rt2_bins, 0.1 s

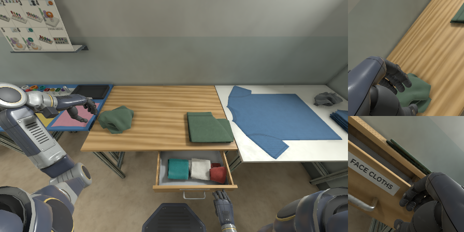R 219 -223 64, 59 0 -81, 81 0 59, 22, tips 15 26 124, 21 63 125, 4 63 125, -12 64 122, -28 90 109. L 460 366 464, 8 -4 -100, -90 42 -9, 30, tips 14 -25 124, 21 -69 125, 4 -69 125, -13 -70 122, -28 -72 109. Base. Head 0 49. Camera 110 2 866, 66 0 -75, 0 -100 0

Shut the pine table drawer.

0 129 128 123 129 125 129 217 128 129 128 128 127 128 128 127 128 128 127 128 128 128 128 128 128 128 128 128 128 176 128 128 128 128 128 128 128 128 128 128 128 128 128 128 128 128 128 128 128 128
